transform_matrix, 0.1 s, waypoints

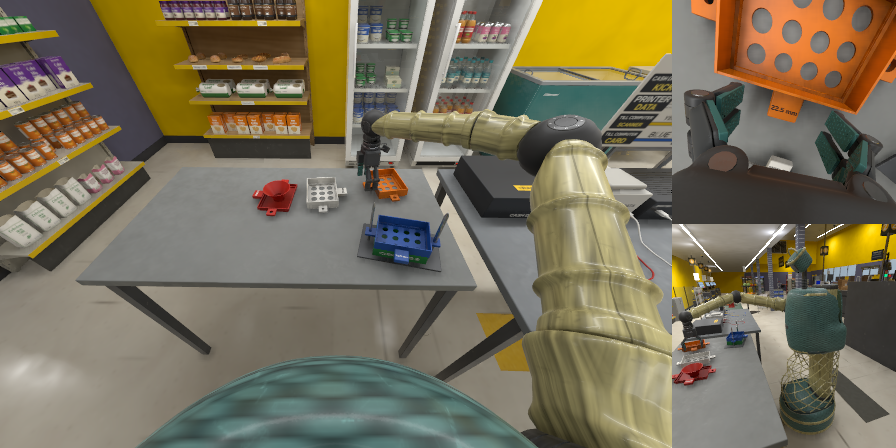R 908 -136 41, 0 1 -100, -98 -18 0, 100. Base. Head -1 45. Camera 132 -1 568, 71 -1 -71, -1 -100 0
matrix: 0.179 -0.984 0.000 0.908 -0.984 -0.179 0.006 -0.136 -0.006 -0.001 -1.000 0.041; gripper: 0.100
base: 0.000 0.000 0.000
head: -0.009 0.784

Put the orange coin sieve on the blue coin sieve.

matrix: 0.188 -0.982 0.001 0.908 -0.982 -0.188 0.004 -0.136 -0.004 -0.001 -1.000 0.037
head: -0.007 0.784
